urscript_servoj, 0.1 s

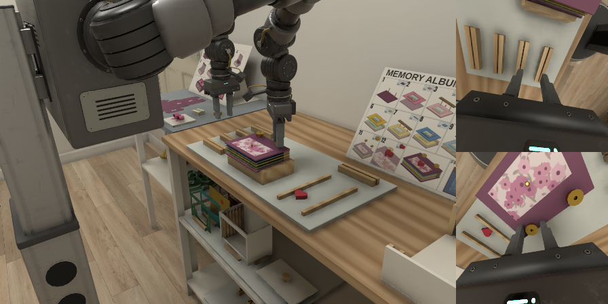R joints 106 3 -131 98 -48 11 -149, 505 -77 110, 0 0 -100, 47 88 0, 33. L joints 99 24 -112 111 -70 1 86, 478 173 133, 0 0 -100, -100 -1 0, 36. Torso joints 786. Base. Camera -115 -812 512, 47 78 -41, 84 -54 -5
servoj([1.8587, 0.0484, -2.2849, 1.7068, -0.8438, 0.1989, -2.5941]) # right
rq_move(178) # right
servoj([1.7288, 0.4196, -1.9484, 1.9314, -1.2248, 0.0242, 1.4971]) # left
rq_move(170) # left
set_torso([0.786])
set_base([0.000, 0.000, 0.0000])

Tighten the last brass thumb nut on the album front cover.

servoj([1.8139, 0.0818, -2.2020, 1.6942, -0.9383, 0.1705, -2.1073]) # right
rq_move(254) # right
set_base([0.000, 0.000, -0.0004])
